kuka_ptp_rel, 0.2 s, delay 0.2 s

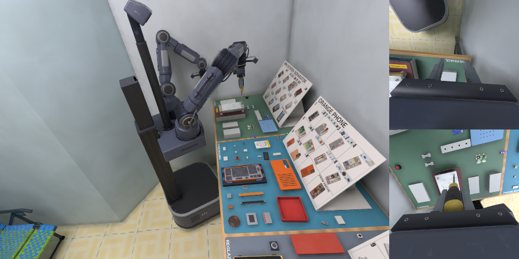R joints 7 37 47 84 -42 85 -103, 480 -96 243, 0 0 -100, -53 -85 0, 29. L joints 2 16 5 121 -29 48 -1, 365 222 122, 0 0 -100, 42 91 0, 44. Torso joints 498. Base. Camera -142 -1081 766, 21 79 -57, 91 -37 -19

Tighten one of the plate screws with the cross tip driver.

R: PTP_REL {A1 0.22, A2 0.30, A3 -0.28, A4 0.71, A5 -0.30, A6 -0.92, A7 0.20}
R: GRIP(0.0)
